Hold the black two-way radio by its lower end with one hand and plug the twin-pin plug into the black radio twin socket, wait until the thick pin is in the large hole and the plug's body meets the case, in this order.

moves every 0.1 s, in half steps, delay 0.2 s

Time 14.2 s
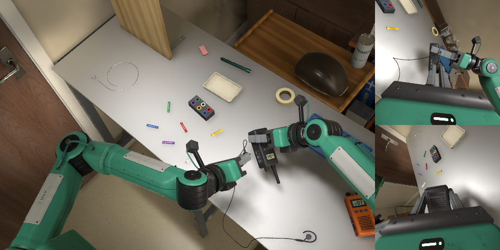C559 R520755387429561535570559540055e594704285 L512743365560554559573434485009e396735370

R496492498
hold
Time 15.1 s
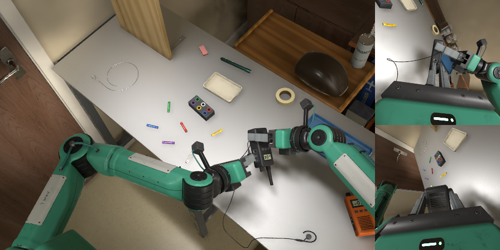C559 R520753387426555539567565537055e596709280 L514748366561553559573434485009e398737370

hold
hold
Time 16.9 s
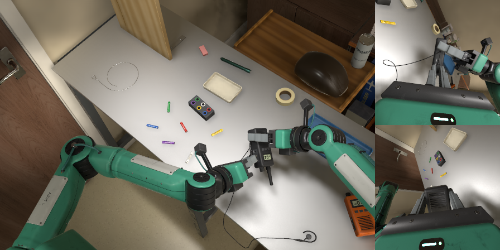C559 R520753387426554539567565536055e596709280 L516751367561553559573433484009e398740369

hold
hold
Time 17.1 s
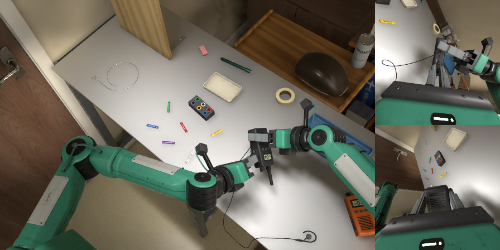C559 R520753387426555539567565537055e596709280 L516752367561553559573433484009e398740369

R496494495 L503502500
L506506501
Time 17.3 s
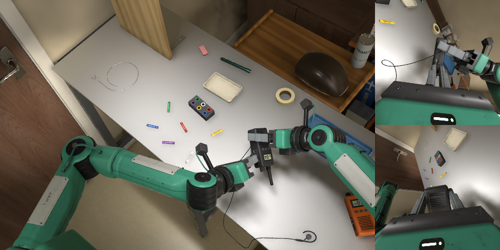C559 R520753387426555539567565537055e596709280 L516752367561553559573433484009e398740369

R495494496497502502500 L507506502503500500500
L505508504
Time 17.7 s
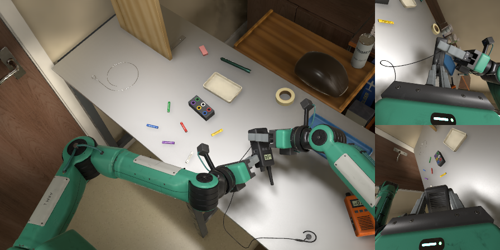C559 R520753387426554539567565537055e596709280 L517752368561552560573434484009e399740369

R489490493 L506508505
R489490493494504505500
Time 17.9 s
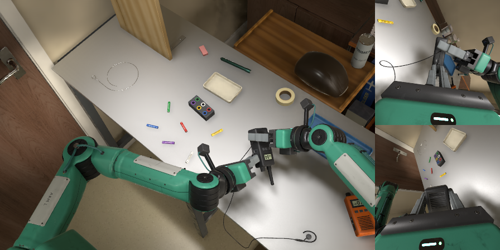C559 R520753387426555539567565536055e596709281 L518753368561552560573434484009e399740369

L505506504497502500500
R489490493494504505500 L505506504
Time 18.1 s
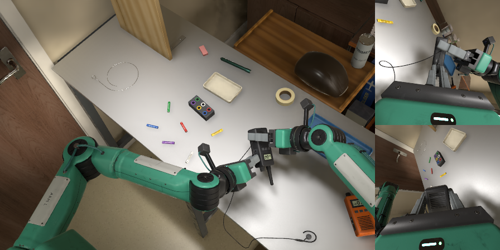C559 R520753387426555539567565536055e596708280 L518753368561552560573434484009e399740369

hold
hold
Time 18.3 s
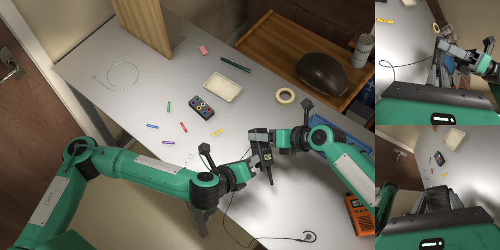C559 R520753387426555539567566535055e596708280 L518753368561553559573433484009e399740369

hold
R492494493497500502500 L502504503
R494494495498500501500 L500502500
R495496496500498500500 L497498500
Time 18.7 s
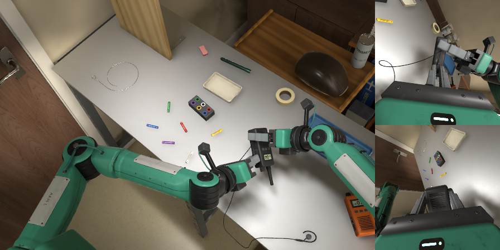C559 R520753387426555539567566535055e596709280 L518753368561553559573433484009e399740369

R498496497502496499500 L495496496e502506499
R500498497503498498500 L495496496501500502500e502506499
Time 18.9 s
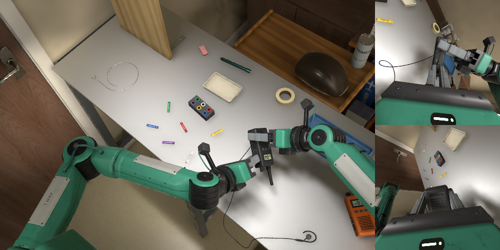C559 R520753387426555539567566535055e596708280 L518753368561553559573433484009e399740369

R500500497503498498500 L495496496
hold
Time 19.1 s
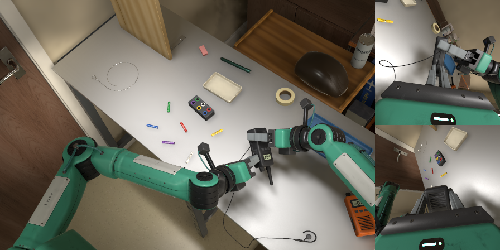C559 R519753387426555538567565536055e596708281 L518753368561553559573433484009e399740369

hold
hold
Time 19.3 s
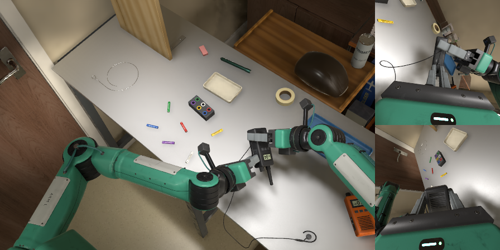C559 R519753387425554538566565536055e596709281 L518753368561553559573434484009e399741369

R500498497 L498496497
R500498497500500500500 L498496497500500500515
hold
R498496497
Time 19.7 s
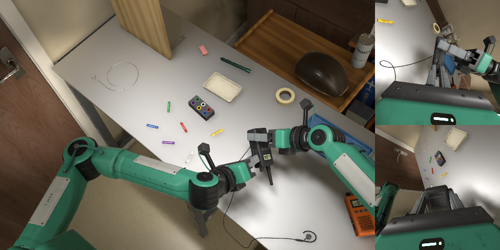C559 R519753387426555538567565536055e596709281 L518753368561553559573434484009e399741369

L499498498
L496496498
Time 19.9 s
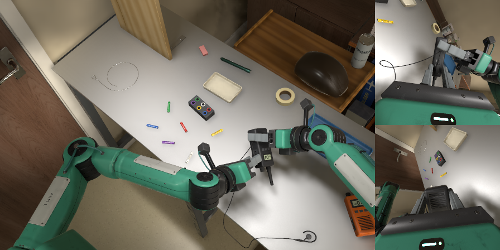C559 R520753387425554538566565536055e596709280 L518753368561553559573434484024e399741369

L488488491
L477478487
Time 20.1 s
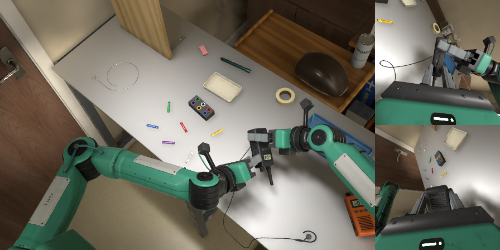C559 R519753387425554538566565536055e596709280 L518753368561553559573434484024e399741369

L459462484
R499500498500498497500 L444448483
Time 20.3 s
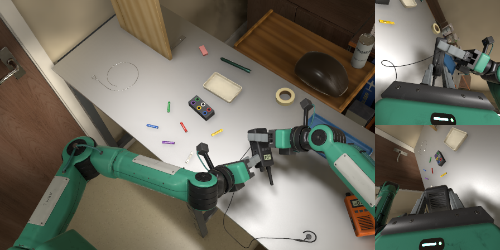C559 R520753387425554538566565536055e596709280 L516751367561553559573434484024e399740369

R501510502501492484500 L431442496
R506524505501484472500 L420438512
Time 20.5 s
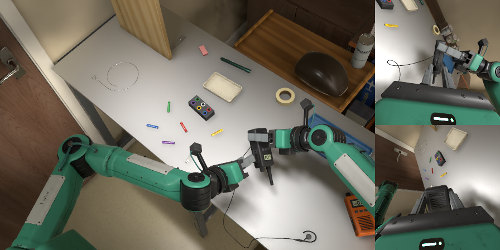C559 R520753387425554538566565537055e596709280 L511747365561553559573434484024e396738370

R510542510501474456500 L412432520497500500500e426476512
R515554513504466444500 L412434520e429482507
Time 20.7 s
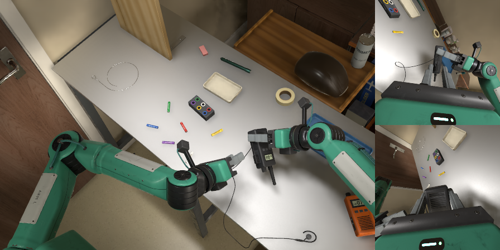C559 R520755387428560536570560540055e595707282 L504741366561553559573434484024e391735371

R518556516505464438500 L435450515e445482505
R521556517504464436500 L461468508
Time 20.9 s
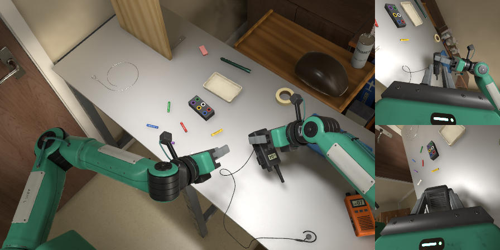C559 R522761389437572529574546548055e593702288 L494733368561553559573434484024e382732373

R522554516503466439500 L483486501
R521548514501470446500 L494494499
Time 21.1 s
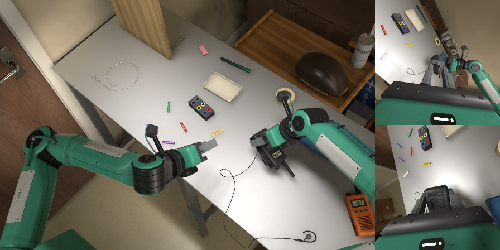C559 R524768391452585522575527560055e589695296 L488729370561553558573434484024e376730373

R513542510502480463500
R504534505502490480500
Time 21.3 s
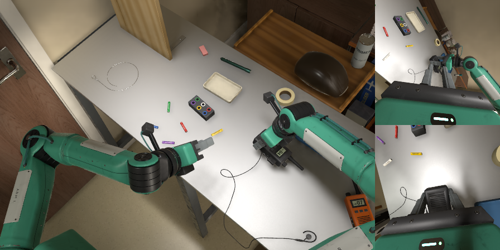C559 R526774393469593518571510570055e583688304 L487728370561554558573434484024e374729374

R502528499501496492500 L499498496
R500522497
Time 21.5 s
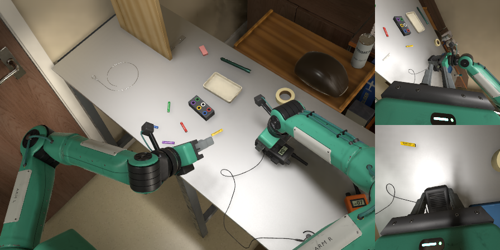C559 R527779394479596517567502574055e579684310 L486728370561554558573434484024e374729374

R498512497
hold
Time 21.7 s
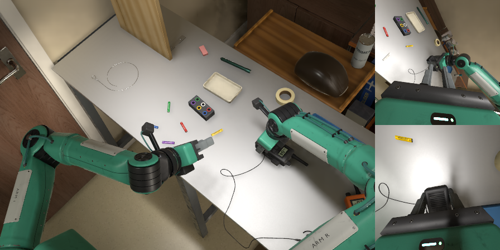C559 R528782395481597517566500575055e577684312 L487728370561554559573434484024e374729374

hold
R499496498
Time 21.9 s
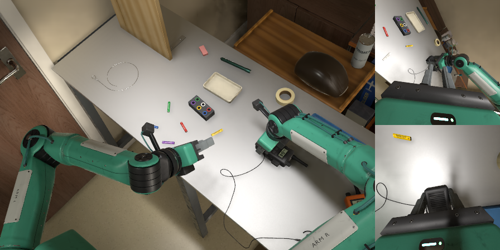C559 R528783394481597517567500575055e577685313 L487728370561554559573434484024e374729374

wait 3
R498496497500500500523 L496494498
R498494497 L495492496
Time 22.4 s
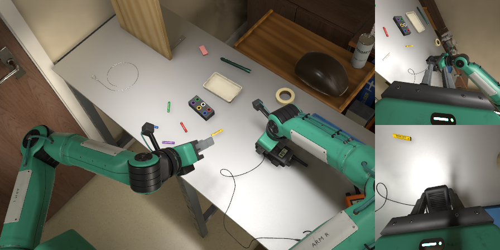C559 R528783395481597517567500575055e577685313 L487728370561554559573434484024e374729374

R501478494 L491484495
R505458491 L488474491
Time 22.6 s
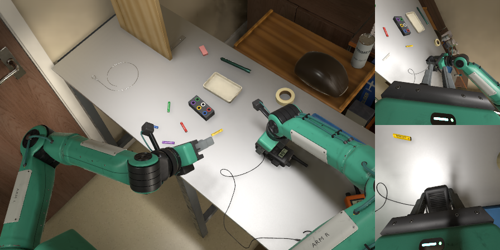C559 R528783394481597517567500575067e577685313 L487727370561554559573434484024e374729374

R509422488 L484468489
R509392488 L483464488
